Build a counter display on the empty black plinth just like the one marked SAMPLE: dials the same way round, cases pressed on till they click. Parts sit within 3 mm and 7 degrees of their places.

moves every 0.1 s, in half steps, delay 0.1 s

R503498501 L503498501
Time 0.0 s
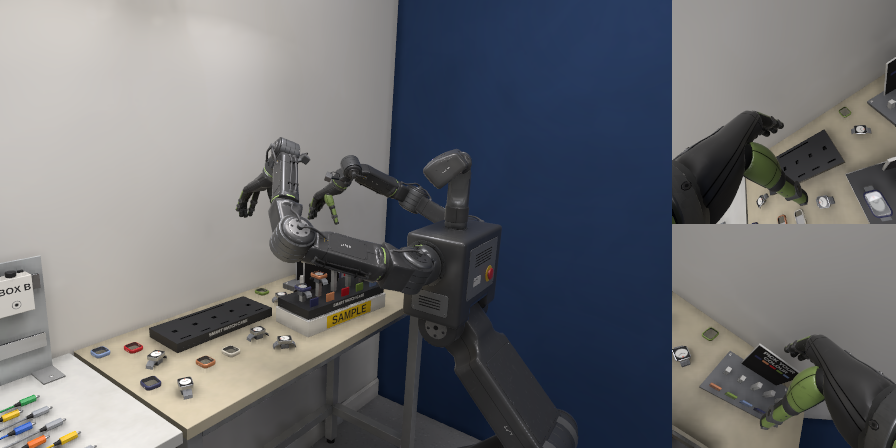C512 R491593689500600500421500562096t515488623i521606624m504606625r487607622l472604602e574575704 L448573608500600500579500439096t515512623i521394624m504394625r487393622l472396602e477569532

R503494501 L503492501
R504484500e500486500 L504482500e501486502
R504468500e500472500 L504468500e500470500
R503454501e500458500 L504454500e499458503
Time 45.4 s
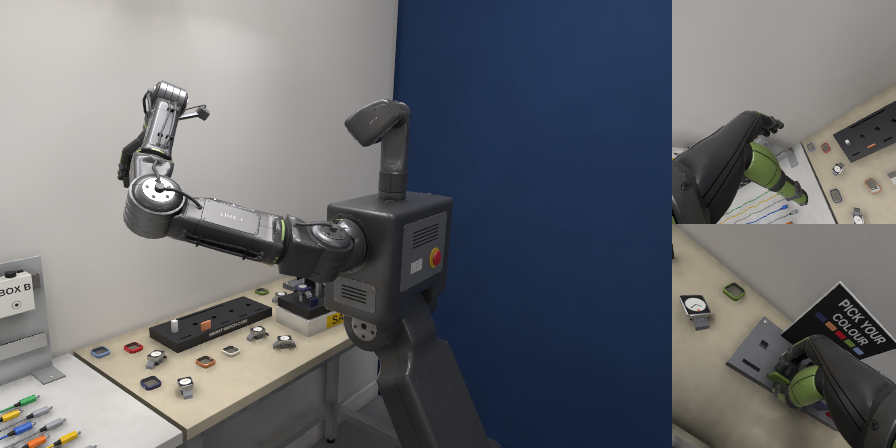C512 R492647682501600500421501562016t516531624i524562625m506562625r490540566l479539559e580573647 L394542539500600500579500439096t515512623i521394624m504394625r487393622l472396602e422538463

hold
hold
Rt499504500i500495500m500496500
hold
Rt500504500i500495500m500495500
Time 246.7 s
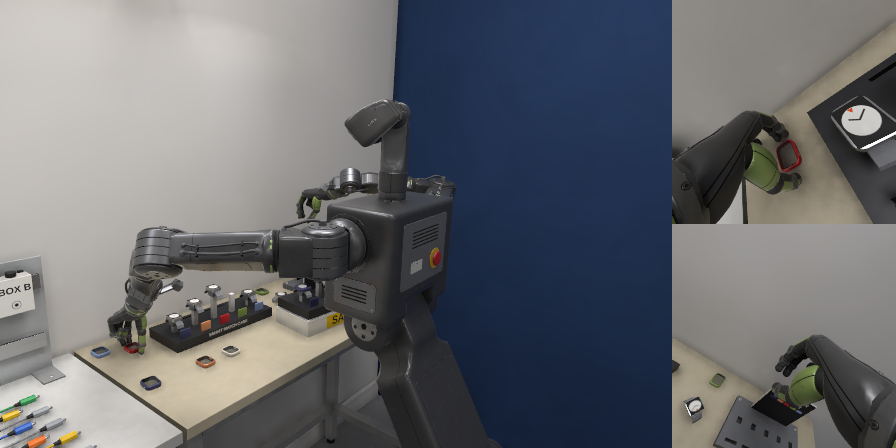C512 R477586665471593523427463557016t515531625i524562625m506562625r490540566l478539559e585559646 L368654560500600501578500437058t515490625i524416626m506417625r490460566l478461559e416566485

Lt500494500m500505500
Lt500495500i500505500m500505500
Lm500505500
Lt500496500i500505500m500505500
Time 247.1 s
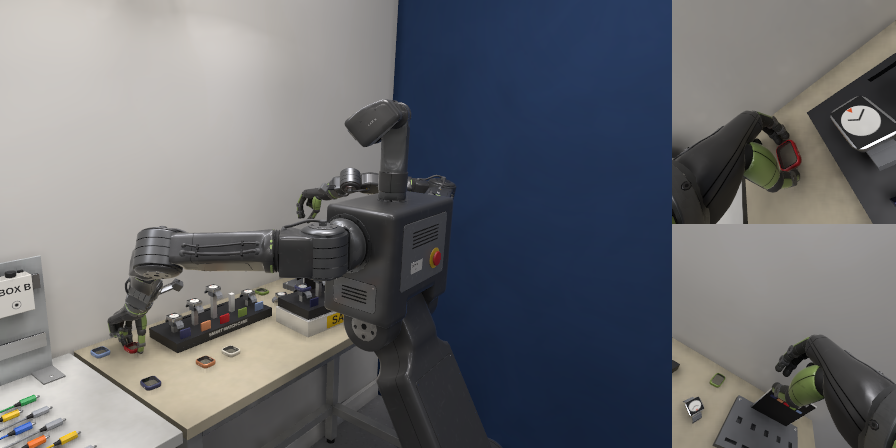C512 R477586665471593523427463557016t515531625i524562625m506562625r490540566l478539559e585559646 L368653560500600501578500437046t515484625i524422626m506425625r490460566l478461559e416566485

Lt500496500i500506500m500505500
Lt501500500i500506500m501500500
Li500506500m500499500
Lt500499500i500502500m500501500
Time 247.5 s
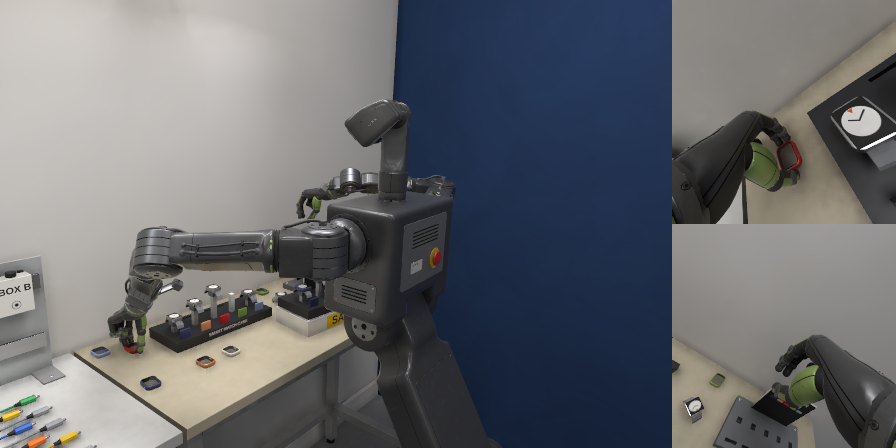C512 R477586665471593523427463557016t515531625i524562625m506562625r490540566l478539559e585559646 L368653560500600501578500437044t515485625i524426626m507425625r490460566l478461559e416566485

Lt500492499i500504499m500504499r500500499
Lt501486498i499506499m500506499r500500497l501499498
Lt501483497i499508498m500507498
Lr500500497l501499497
Li499509498m499508498r500500497
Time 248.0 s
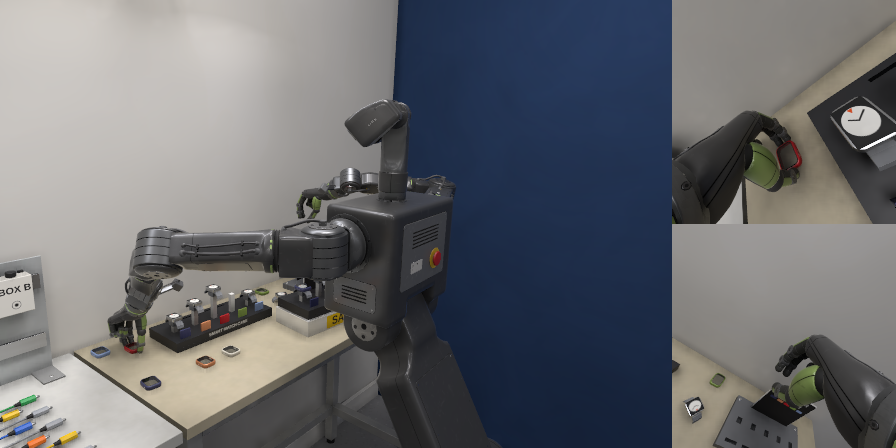C512 R477586665471593523427463557016t515531625i524562625m506562625r490540566l478539559e585559646 L368654560500600501578500437041t515482624i524427625m507427625r490460563l479460557e416566485

Lr500500497l500500498
Lr500500497l500500498
hold
Lr500499497l500499498
L501494497
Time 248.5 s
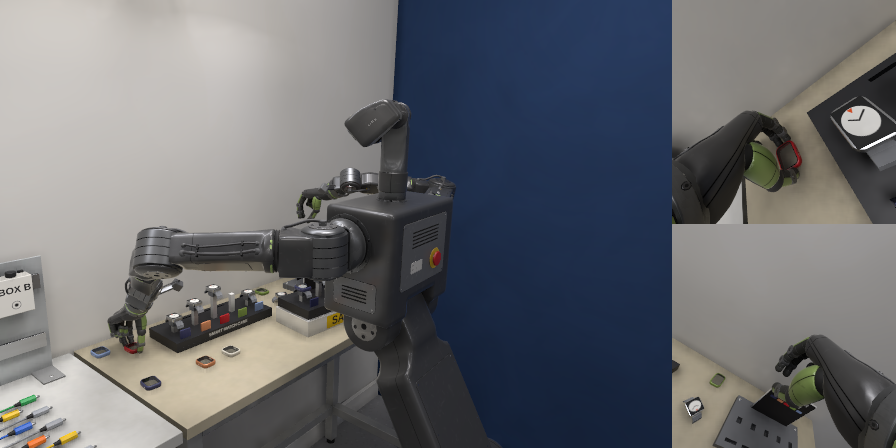C512 R477586665471593523427463557016t515531625i524562625m506562625r490540566l478539559e585559646 L368654560500600501578500437040t515482624i524427625m506427625r490460559l479460554e416566485

L501484497m500508498l500499498
L502468499r499499498l500499498
L505454502
L513444507
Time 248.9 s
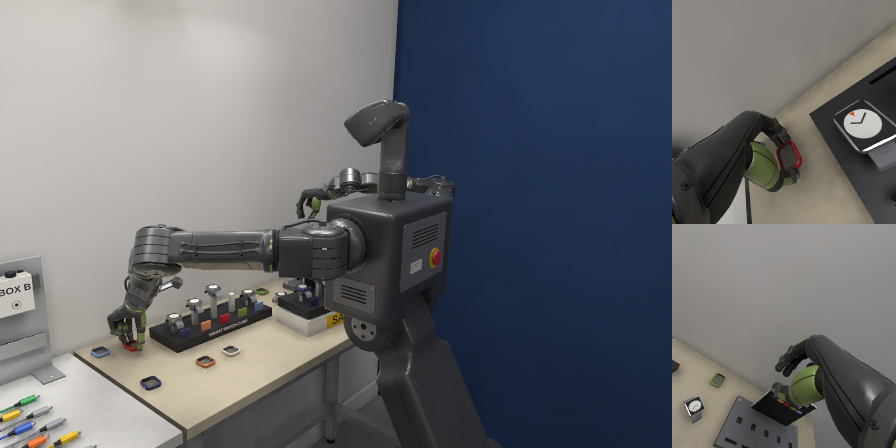C512 R477586665471593523427463557016t515531625i524562625m506562625r490540566l478539559e586559646 L368648560500600501578500437040t515483624i524427625m506427625r490458556l478458551e415563483

L518438513t500484497r500498499
L526438520500502500500e501466502
L534440527e503464505
L545444535499502498500e502468517
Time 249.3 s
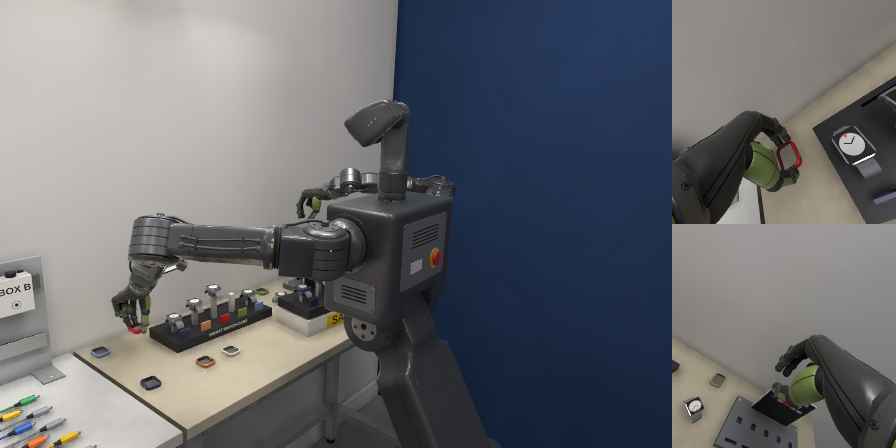C512 R477586665471593523427463557016t515531625i524562625m506562625r490540566l478539559e586559646 L372637564500600501578501437040t514483624i524427625m506427625r490457556l478458551e416556482

L554448544e503472523
L561452552500502500500e504472534
L567460555
L572466560500502500500
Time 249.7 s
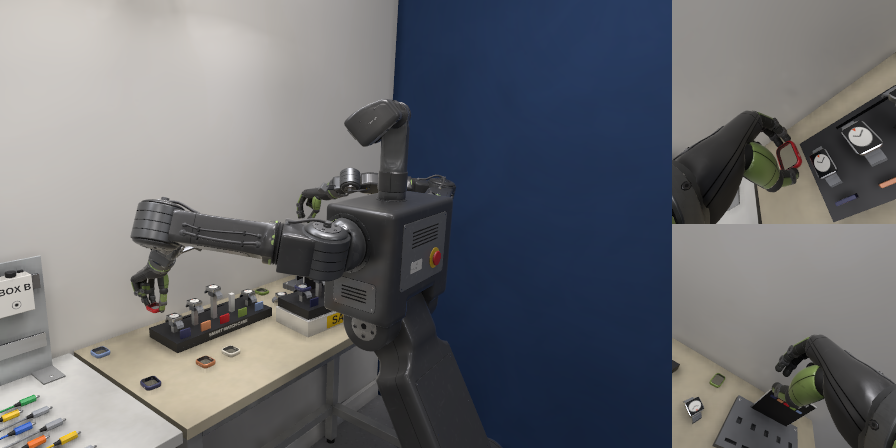C512 R477586665471593523427463557016t515531625i524562625m506562625r490540566l478539559e585559646 L384627574500600500577500436040t514483624i524427625m506427625r490457556l478458551e417550488

L576468564501502497500
L580470567501504497500e512482562
L580470567e516478566
L574474561e517484563
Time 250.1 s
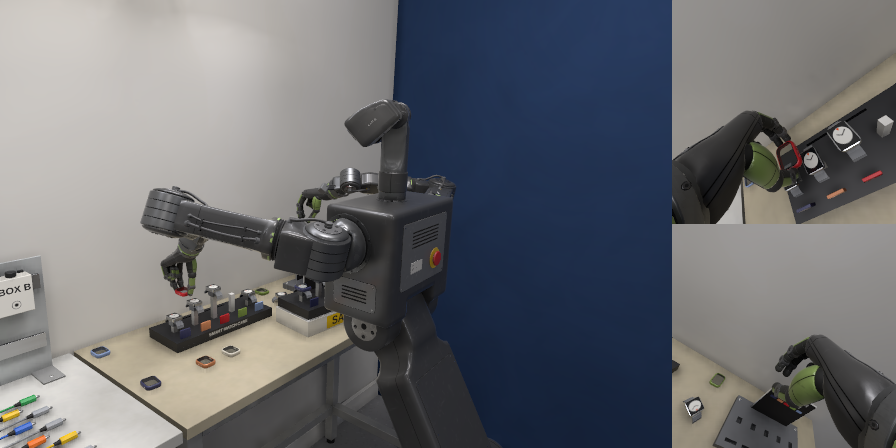C512 R477586665471593523427463557016t515531625i524562625m506562625r490540566l478539559e585559646 L400620588501600501575499434040t514483624i524427625m506427625r490457556l478458551e419546500

L562482549500502500500e516492553
L544488533
L526496520
L514500509
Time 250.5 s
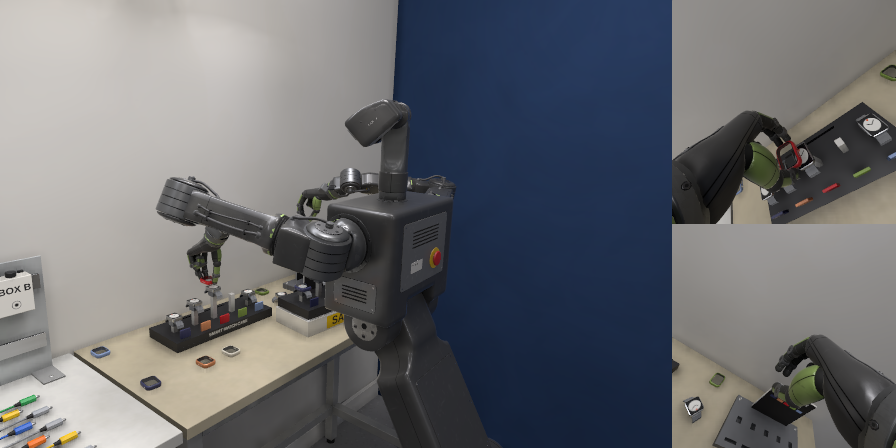C512 R477586665471593522427463557016t515531625i524562625m506562625r490540566l478539559e585559646 L412617598501600500575499434040t514483624i524427625m506427625r490457556l478458551e422544508

L505504502
L501506497
L501510497
L501510497
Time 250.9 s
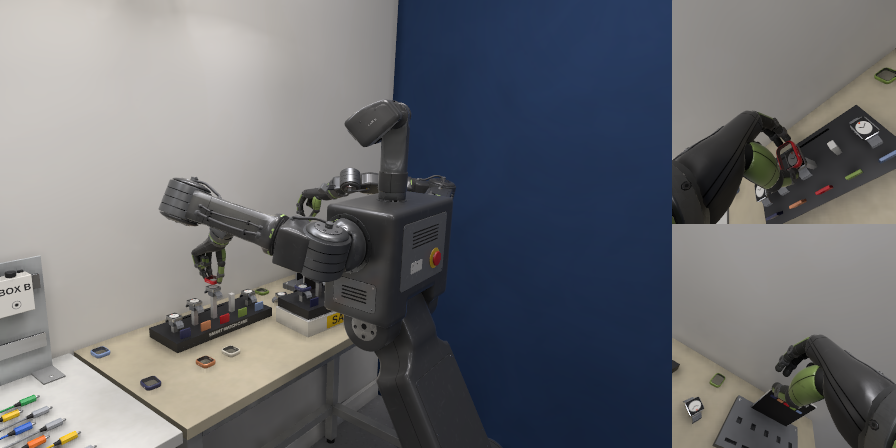C512 R477586665471593523427463557016t515531625i524562625m506562625r490540566l478539559e585559646 L413619599501600501575499434040t514483624i524427625m506427625r490457556l478458551e422546509

hold
L500500496
hold
hold
hold
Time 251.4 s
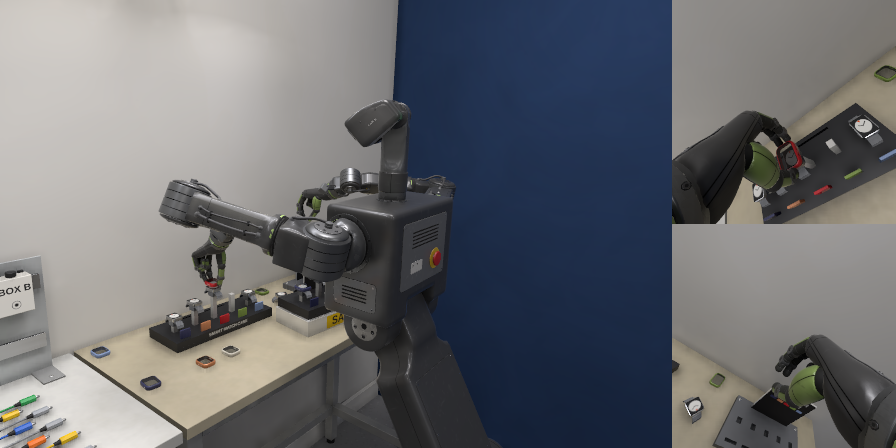C512 R477586665471593522427463557016t515531625i524562625m506562625r490540566l478539559e585559646 L413620599501600501575499434040t514483624i524427625m506427625r490457556l478458551e422546510

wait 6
L498502496
L499506498498500501500
L499506498
L501504497
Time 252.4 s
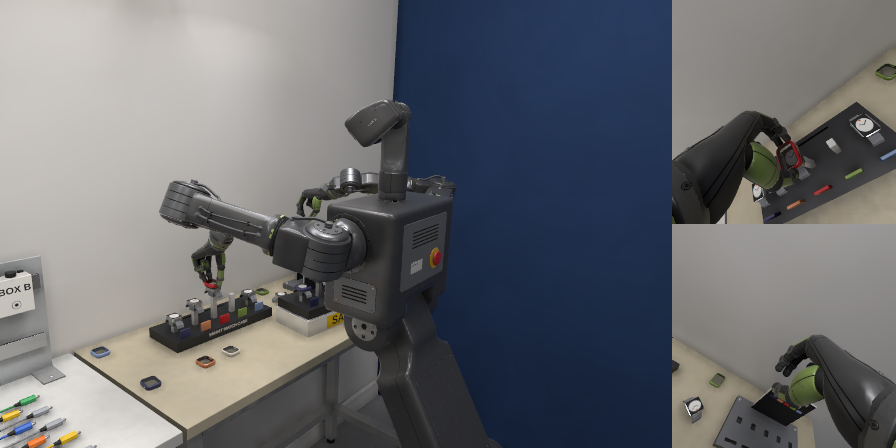C512 R477586665471593522427463557016t515531625i524562625m506562625r490540566l478539559e585559646 L413621599501600500575499434040t514483624i524427625m506427625r490457556l478458551e422547510

L500504496
L501506497
L501506497
L501504497
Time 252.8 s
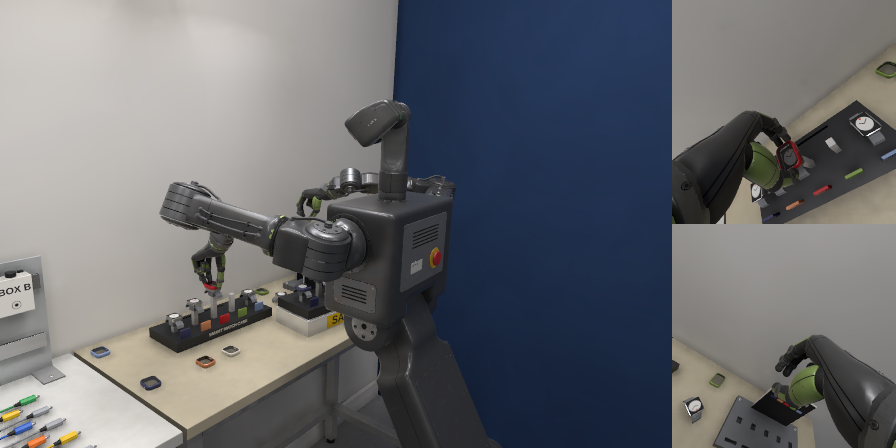C512 R477586665471593522427463557016t515531625i524562625m506562625r490540566l478539559e585559646 L413623599501600500575499434040t514483624i524427625m506427625r490457556l478458551e422548510

L501502497
hold
hold
hold
L501502497t503473494i498514497m500513496r500500501
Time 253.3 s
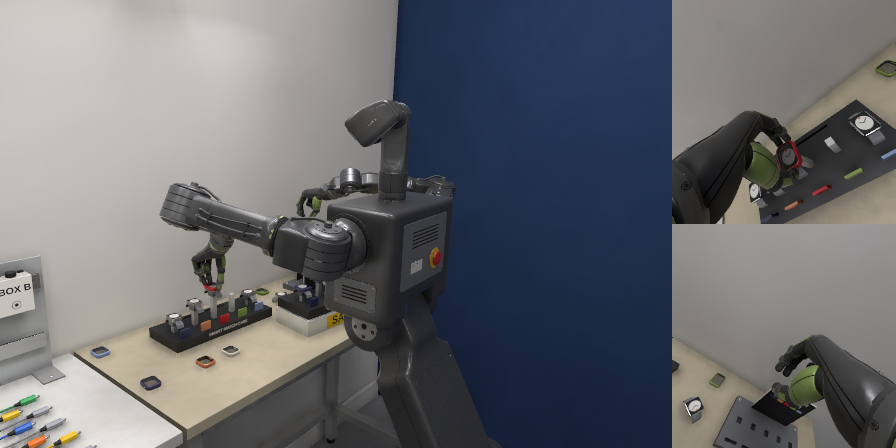C512 R477586665471593522427463557016t515531625i524562625m506562625r490540566l478539559e585559646 L413623599501600500575499434040t514483624i524427625m506427625r490457556l478458551e422548511

L501506497t505459486i498521494m500520492l500500501
L500508496t505455482i498523493m499522491
L500510496t505454482i498523493m499522491l501500500
L502514495i497523493r500500499
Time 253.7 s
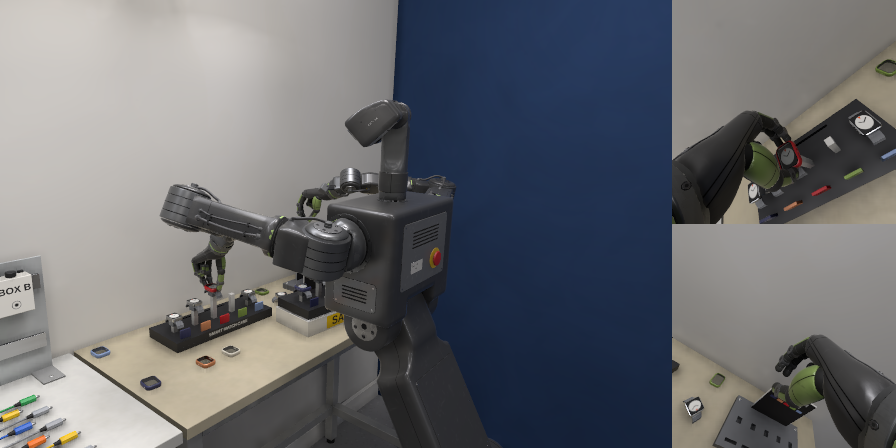C512 R477586665471593523427463557016t515531625i524562625m506562625r490540566l478539559e585559646 L413624599501600500575499434038t515482624i524428625m506428625r490457557l478458552e421549511

L500518496l500500499
L500522496
L500524496
L500524496e502506508
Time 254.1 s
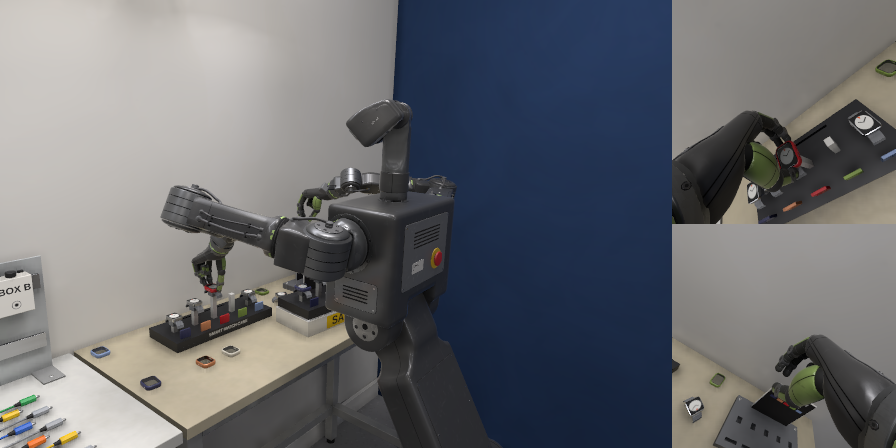C512 R477586665471593523427463557016t515531625i524562625m506562625r490540566l478539559e585559646 L413625600501600501575500434039t514482624i524429625m506428624r490457556l478458551e421550511

hold
L502512495
L503502492
L503494492
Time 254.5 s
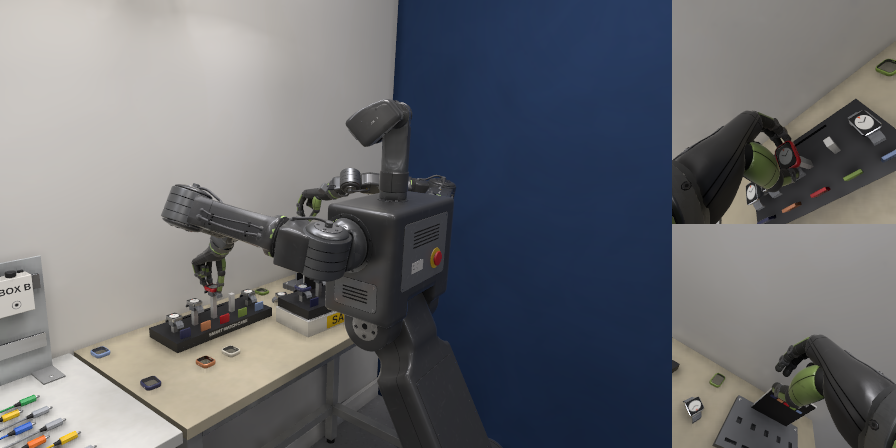C512 R477587665471593522427463557016t515531625i524562625m506562625r490540566l478539559e585559646 L413625600501600500575499434038t515482625i524429625m506429624r490457556l478458551e422549511

L501488493
L503486496
L501486497
hold
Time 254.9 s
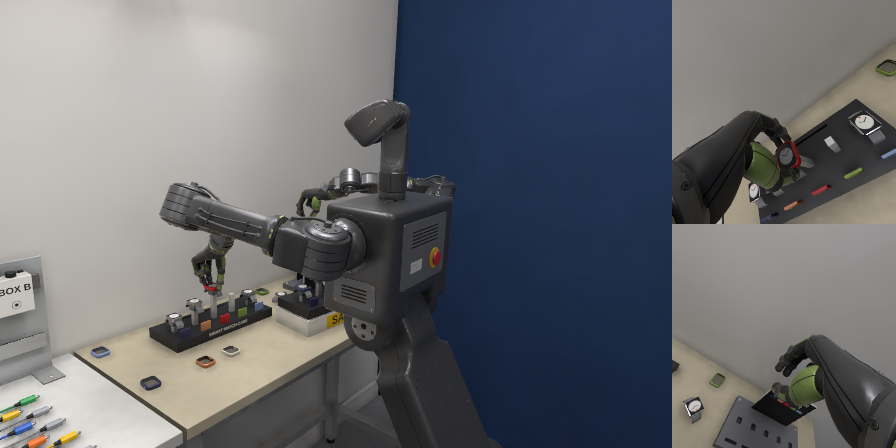C512 R477586665471593522427463557016t515531625i524562625m506562625r490540566l478539559e585559646 L413623599501600500575499434038t515482625i524429625m506429624r490457556l478458551e422548511

hold
L501498497
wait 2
L501504497
L501508497
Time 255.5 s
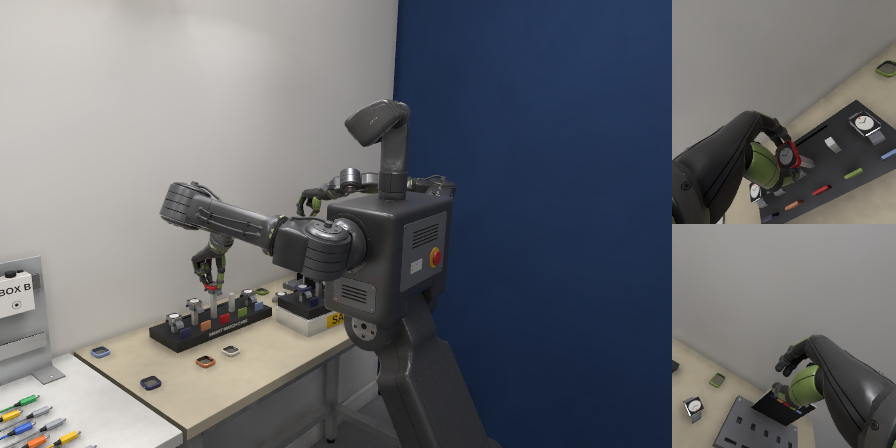C512 R477586665471593522427463557016t515531625i524562625m506562625r490540566l478539559e585559646 L413623599501600500575499434038t515482625i524429625m506429624r490457556l478458551e422548511

L500508496
L500504496
hold
hold
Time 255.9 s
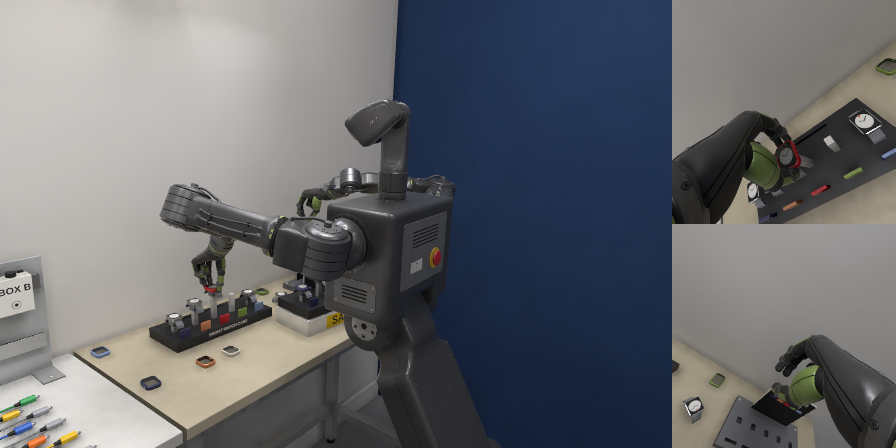C512 R477586665471593522427463557016t515531625i524562625m506562625r490540566l478539559e585559646 L413625599501600500575499434038t515482625i524429625m506429624r490457556l478458551e421549511

Lt503464489i498517495m499516495
Lt501487498i499506499m500506499
Lt500501500i500499500m500499500
Lt500503500i500497500m500497500
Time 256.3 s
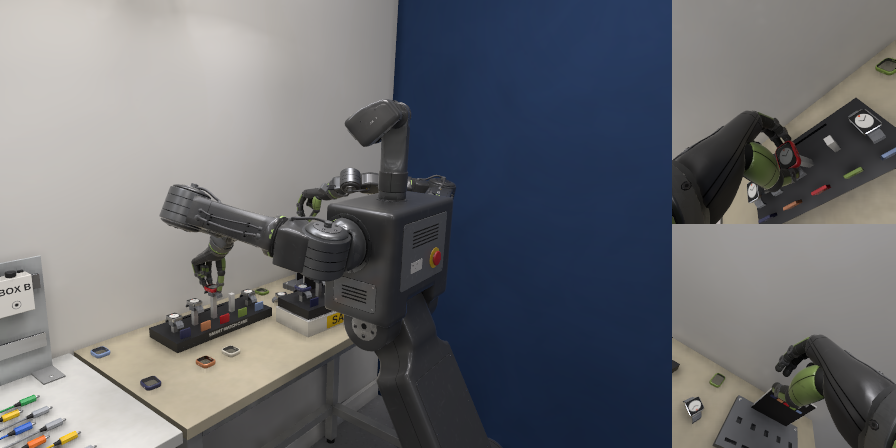C512 R477586665471593522427463557016t515531625i524562625m506562625r490540566l478539559e585559646 L413625599501600500575499434040t515484625i524428625m506428625r490457556l478458551e421549511

Lt500504500i500495500m500495500
Lt500511499i500486500m500486500r500502504l501502502
Lt500508499i499489500m500489500r500501504l500501503
Lt500503500i499494500m500495501r500502507l501502506
